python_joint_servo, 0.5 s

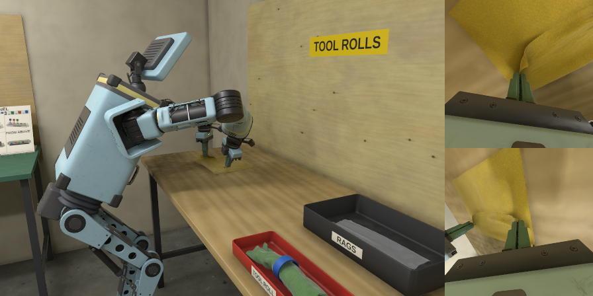R joints 140 38 -125 107 118 -37 49, 503 -98 37, 3 51 -86, 1 -86 -51, 2. L joints 115 34 -88 107 85 -90 24, 485 131 34, 0 0 -100, -74 -67 0, 2. Torso joints 347. Base. Camera -194 -1521 501, 41 88 -24, 90 -43 -2
right.servo_j([2.435, 0.660, -2.186, 1.865, 2.066, -0.644, 0.857])
right.gripper.move(0.002)
left.servo_j([2.003, 0.600, -1.540, 1.864, 1.475, -1.563, 0.426])
left.gripper.move(0.002)
torso.move(0.347)
base.move(0.000, 0.000, 0.000)

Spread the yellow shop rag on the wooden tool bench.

right.servo_j([2.418, 0.661, -2.195, 1.869, 2.047, -0.625, 0.860])
right.gripper.move(0.017)
left.servo_j([1.991, 0.596, -1.545, 1.853, 1.463, -1.554, 0.420])
left.gripper.move(0.017)
